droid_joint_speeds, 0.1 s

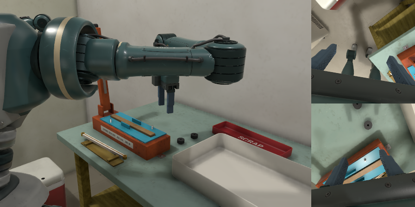R joints 61 90 -61 123 -90 90 -84, 335 -392 141, 0 0 -100, -89 -45 0, 68. L joints 87 26 -77 93 88 -102 66, 473 87 192, 0 0 -100, 0 -100 0, 110. Torso joints 393. Base. Camera -517 -463 462, 93 11 -34, 12 -99 0

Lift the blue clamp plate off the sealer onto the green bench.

[0.00, -0.16, 0.04, 0.14, -0.04, 0.09, 1.01, 0.38, 0.00, 0.00, 0.00, 0.00, 0.00, 0.00, 0.00, 0.00, 0.000, 0.000, 0.000, 0.00]
